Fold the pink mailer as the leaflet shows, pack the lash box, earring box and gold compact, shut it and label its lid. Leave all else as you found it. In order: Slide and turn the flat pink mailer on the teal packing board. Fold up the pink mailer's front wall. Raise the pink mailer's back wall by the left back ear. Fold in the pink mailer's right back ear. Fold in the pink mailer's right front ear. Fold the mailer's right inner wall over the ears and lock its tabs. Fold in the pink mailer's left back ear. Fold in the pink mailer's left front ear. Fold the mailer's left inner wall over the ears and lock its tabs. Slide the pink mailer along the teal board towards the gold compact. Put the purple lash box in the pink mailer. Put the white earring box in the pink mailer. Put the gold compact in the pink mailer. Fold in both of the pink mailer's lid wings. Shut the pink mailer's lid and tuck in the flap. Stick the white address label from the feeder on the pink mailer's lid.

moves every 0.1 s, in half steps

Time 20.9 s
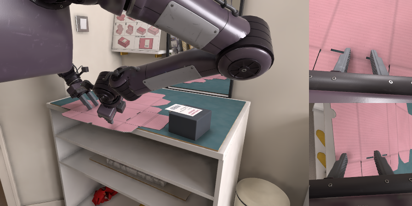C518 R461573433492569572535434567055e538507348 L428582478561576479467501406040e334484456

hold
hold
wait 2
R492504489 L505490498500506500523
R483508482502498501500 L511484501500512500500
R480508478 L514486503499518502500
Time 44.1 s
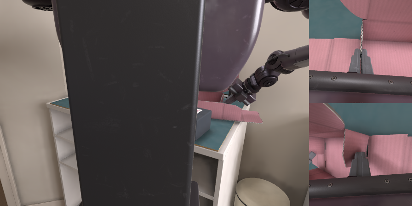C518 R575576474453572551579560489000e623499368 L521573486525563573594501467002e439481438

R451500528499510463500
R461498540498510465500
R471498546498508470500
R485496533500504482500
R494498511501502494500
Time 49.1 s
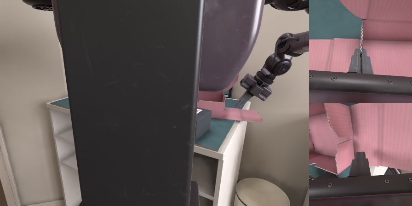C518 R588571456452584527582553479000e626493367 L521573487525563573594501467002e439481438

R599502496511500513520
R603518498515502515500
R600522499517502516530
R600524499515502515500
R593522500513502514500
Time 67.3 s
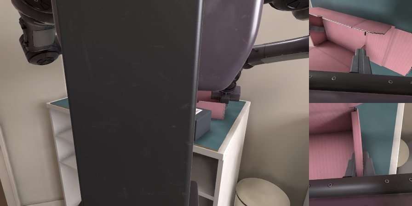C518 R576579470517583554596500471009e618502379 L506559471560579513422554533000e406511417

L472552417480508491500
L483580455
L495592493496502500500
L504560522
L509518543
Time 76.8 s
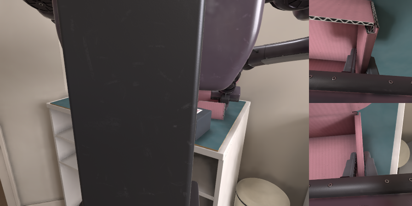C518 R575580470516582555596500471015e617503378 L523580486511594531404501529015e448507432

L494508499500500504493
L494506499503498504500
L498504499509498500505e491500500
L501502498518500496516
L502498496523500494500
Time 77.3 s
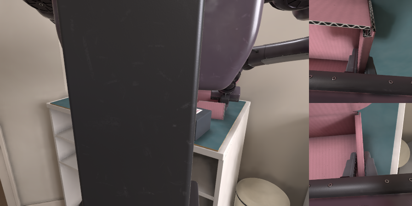C518 R575580470516582554596501471015e617503378 L522580487511592538404500530010e445507432

L504498493523498494500
L505500491508500498500
L504500497489500503500
L503502499478500507500
L501502498478500507493
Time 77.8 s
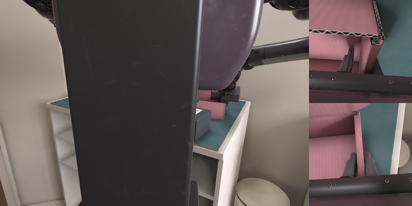C518 R575580470516582554596501471015e617503378 L523581486511592538404499529026e446507431

L496502498486500504500
L494500499495500502486
L492498498
L494498499
L496498498
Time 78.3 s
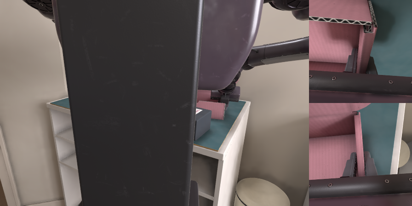C518 R575580470516582555596500471015e618503378 L522581486509595531404499529012e449507432

L498498499501498498488
hold
L498498499500500500500
hold
hold
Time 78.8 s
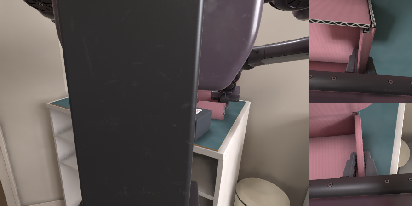C518 R575580470516582554596501471015e618503378 L522581486509594532404500529009e449507432

L499498497
hold
L499498497502500501509
L498496499514500496500
L497494501527500492500
L497500501530500491500
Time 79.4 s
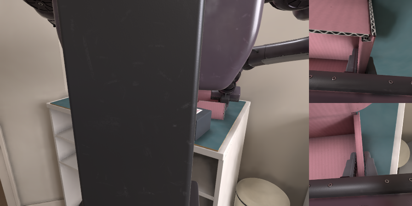C518 R575580470516582555596500471015e618503378 L522581487512590543404499529010e444508431

L499506497524500493500e465504497
L500508496519502494500
L499510493516502495500
L499514493514502496500
L498514492510502498492
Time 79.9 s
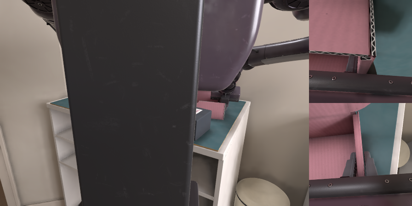C518 R575580470516582555596500471015e618503378 L522580487515583553404500528010e437509431

hold
L498516492507502499504
hold
hold
hold
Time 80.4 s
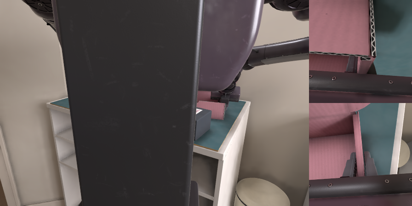C518 R575580470516582555596500471015e618503378 L522580487515583553404499528009e437509430

L498516490
L498520490
L498524490
L498526490
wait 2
L498524490508504498510
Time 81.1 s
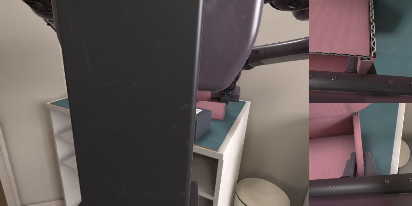C518 R575580470516582555596500471015e617503378 L522580487515584552404500528009e438509430

L498524490508504498507
hold
hold
hold
hold
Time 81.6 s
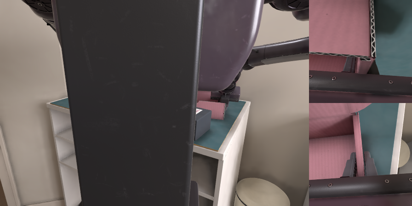C518 R575580470516582555596500471015e617503378 L522580487516584552404500528016e437509430

L496524491509502500500
R499504497 L496526491
hold
hold
L496528491
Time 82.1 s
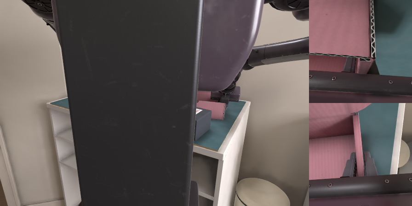C518 R575580470516582555596500471015e617503378 L522580487516584553404500528016e437509430

hold
hold
R499504497501500498505 L493520487509500500500
R498498495503500499507 L491512484509498500500
R492468485510498498500e514484487 L487506482
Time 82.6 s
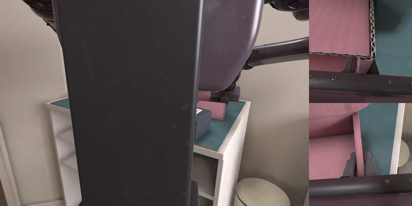C518 R575580470516582554596500471015e618503378 L522580487515584553404500528016e437509430

R486432475516496495500e523472478 L489500483507498499490
R486408475523496492500 L491500486
R491406479525496491504
R492412485518486491500
R495418488508472489509 L493508501
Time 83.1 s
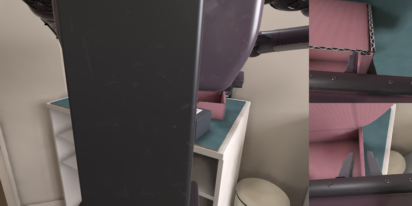C518 R573557464517570569597499477026e624495369 L521579485515582555404500527009e435509430

R496432486499458484500 L472506519503506499500
R492450480491446482508 L448504538504514500500
R491458479488442480500 L435502549504518500500
R489462478488442480508 L434504549502520501500
R492462477488442480500 L434504547503520499500e453476495
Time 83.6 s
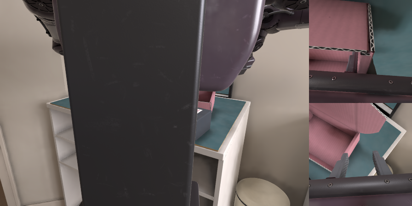C518 R571543459495574568595482527051e629485359 L510579494521583552408500538009e424505429

R495464475488440480509 L436502543504522500500e455474494
R496464473488440480500 L435502538504526502500
R495466475487446482500 L436502532503530499500
R497478485492468489500 L441502525503530499500
R497492494497490496500 L445502518503530499500
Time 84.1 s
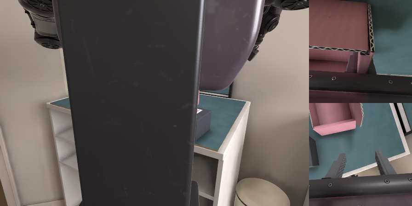C518 R571534453478582553568474569060e630480357 L496579503533582547418500557009e413499427

L451502510502532501500
L458502507502530501511
L473502504503518499500
hold
hold
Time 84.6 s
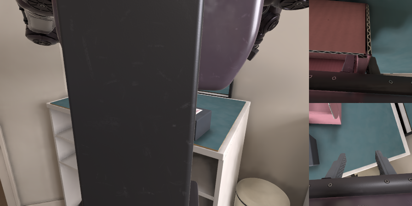C518 R571534453478582552566474570060e630480357 L486579505542582539433499574020e408497426

L497492496
L489448487509500491500
L479404480517500482500e428470460
L472388476517500480500e427462454
R497498496 L468394474516500483507
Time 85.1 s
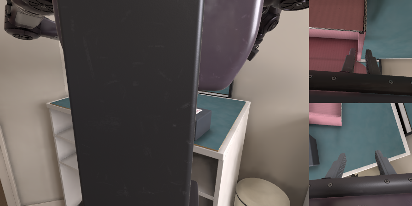C518 R571534453478582552566474570060e630480357 L482562502550573547433499574020e395491418

L445430459507498495500
L417470443499496506511
L404492433493496512500
L399500431493496514504
L399502431493496514500
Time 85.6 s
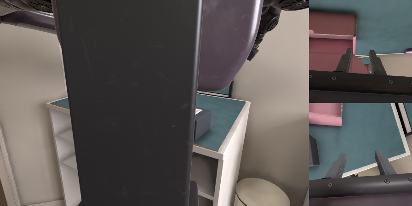C518 R571534453478582552566474570060e630480357 L461552487545575549430495572035e379483399

L399504431492496516505
L400504429492496516500
L401502430490494515504
L401502431490494515500
L401502431493496514504
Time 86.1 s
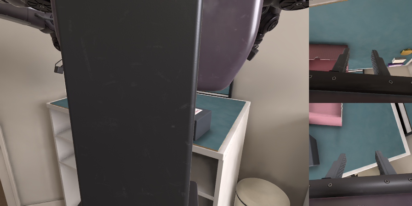C518 R570534453478582552567474570060e630480357 L432553467531584544428491569044e371475376

L401500431493496514500
L401500430492494516505e497480424
L401502430492494516500
L401500431493496514504
L400500429492496516500
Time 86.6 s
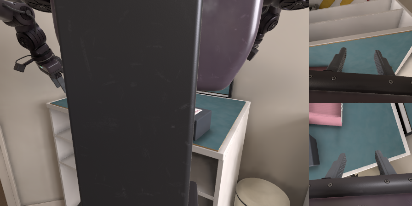C518 R570534453478582552566474570060e630480357 L404553448517591539427485566057e371467353

L401500430492496516505
L403500431493494514500
L401498431493494514504e519480451
L401498431492496516500e519480456
L410500434493496514500e518482462
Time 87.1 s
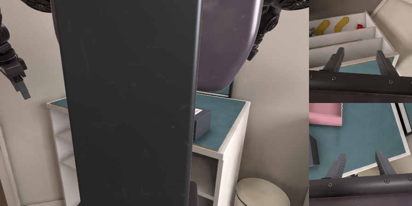C518 R570534453478582552566474570060e630480357 L376553429502595532426479564066e376460337

L445500459495496509500
L482498486
hold
hold
hold
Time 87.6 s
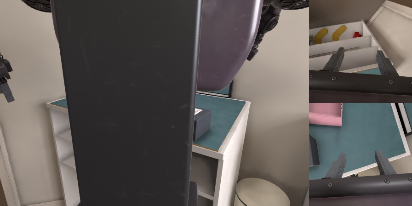C518 R570534453478582552567474570060e630480357 L369553424498595530426478563066e378459334

L501498498
R502498496
R504498497
hold
hold
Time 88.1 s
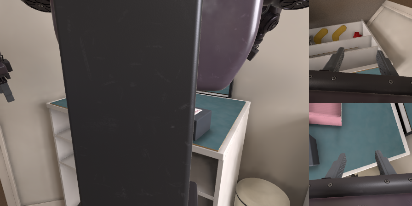C518 R571534453478582552567474570060e630480357 L369553424498595530426478563066e378459334

R502500496
hold
R501494498e502488501 L501494498
R501482498e501478503 L501482498e499484502
R499466497e499468502 L501466498e499468502
R500454496e500460504 L501454498e500458500
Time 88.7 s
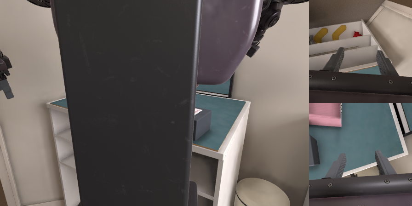C518 R571530453478582552567473570060e630476357 L369549425498595530426478563066e378455334

R502452496e500462504 L500452496e501460498
R501458498e500464504 L500456496e500462500
R501462498e500462504 L501458498e499462502
R501464498e499464502 L503464499e498464504
R501466498e499466502 L501468498e498464504
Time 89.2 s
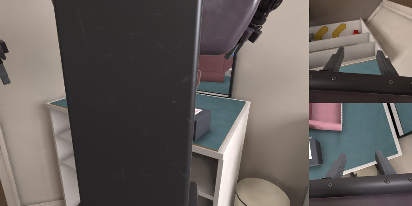C518 R571518453478582552567474570060e630465357 L369537424498595530426478563066e378444334

R501476498e499468502 L501476498e497468505
Re500482500 Le497484505
R502498496
hold
hold
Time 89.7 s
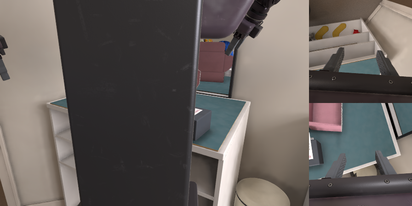C518 R571515453478582552567474570060e630461357 L369535424498595530426478563066e378440335

hold
B500501499
B499503495
B498506488
B497511479
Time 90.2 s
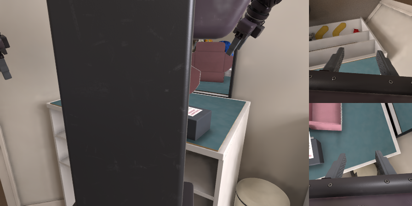C518 R572515450479582553568474568060e629461354 L370534427498595530428478565066e376440336

B496515471
B495519465
B494522458
B493525452
B493528446
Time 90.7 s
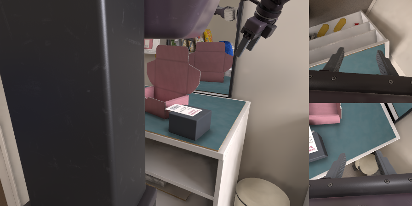C518 R577515436488582555578474556060e619461334 L373534446503595530439478576066e366440353

B493532440
B492534435
B491536431
B491538427
B491540424
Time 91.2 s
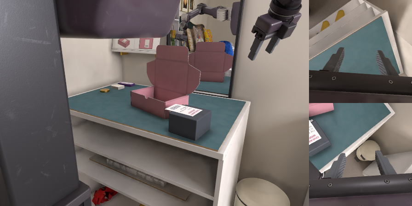C518 R579515412503582557590474534060e594461303 L386534475511595528461478589066e355440387

B491541421
B490542420
B490543419
B490543420
B491542421
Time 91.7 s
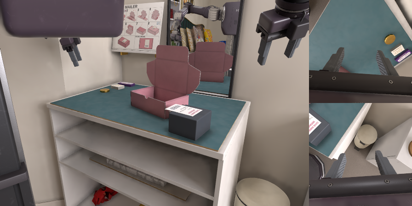C518 R574515383520582553596474504060e554461275 L409534503519595523491478597066e353440429

B491541422
B491540423
B491538426
B492536430
B492534435
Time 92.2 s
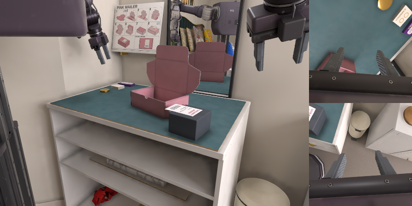C518 R562515360535582545593474476060e512461262 L438535522525595517519478596066e363440467

B492532440
B493529445
B493526451
B494522457
B495518464
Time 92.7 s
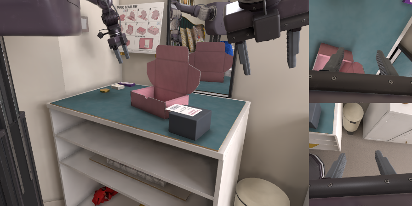C518 R550515347543582537587473459060e480461260 L460535529528595512537478590066e377440492

B496515471
B497511479
B498507486
hold
hold
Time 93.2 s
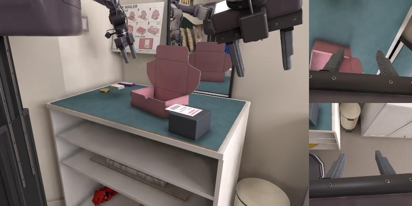C518 R546515343545582535585473454060e468461261 L467535531529595510542478588066e383440499

hold
hold
hold
hold
L478516542507498508503
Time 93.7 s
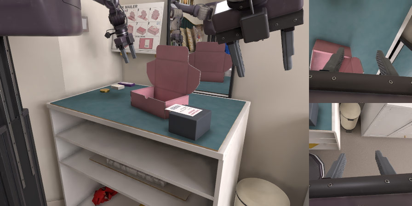C518 R546515343545582535585474454060e469461261 L467535532528595511542478588066e382440499

L458532584514498516504
L456538596515498519500
L455538598515496519507
L453538597517496520500
L452536595517496520500e541522529
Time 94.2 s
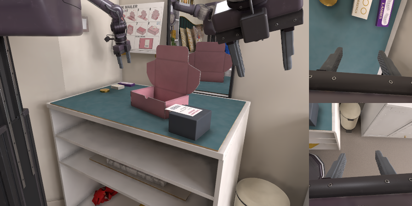C518 R546515343545582535585474454060e469461261 L454546559509596525544473586073e393440506

L452536595517496520500
L458538593516496517503
L469556581511498513500
L483574566507498508500
L503582558502500505500
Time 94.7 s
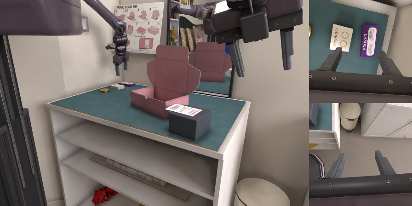C518 R546515343545582535585474454060e469460261 L446560580497594534546471584076e407449514

L518578552
L515548531
hold
hold
L498494495500500500500
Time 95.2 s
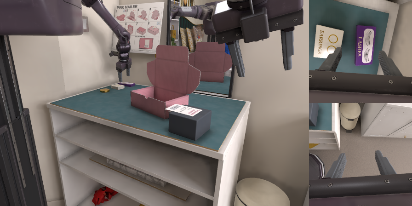C518 R546515343545582535585474454060e468460261 L449571588496594534546472584076e419457516

hold
hold
hold
hold
L504516509494500503497
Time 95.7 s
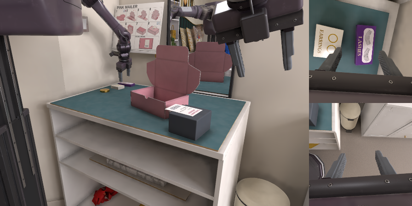C518 R546515343545582535585474454060e469460261 L449572588495594533546473584076e419457516

L511536522490498506497
L512548515486498509500
L506548506486500509500
L500528500
hold
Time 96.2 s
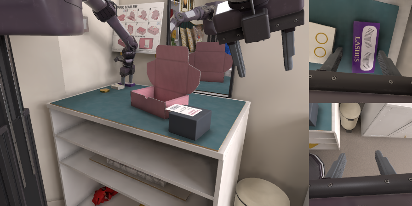C518 R547515343545582535585474454060e469460261 L452582591489597523547485587073e437473514

hold
L496496498500500500497
hold
L501498498502500501497
hold
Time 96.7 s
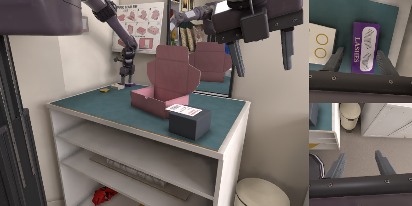C518 R546515343545582535585474454060e469460261 L451582591489597524547484587067e437473514

L498496499500500500497
hold
L497498496500500500497
hold
L499498497501500498497
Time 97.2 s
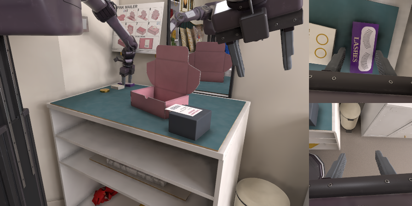C518 R546515343545582535585474454060e468460261 L451582591489597523547484587058e437473514

hold
L496496498500500500497
hold
L499498497500500500497
hold
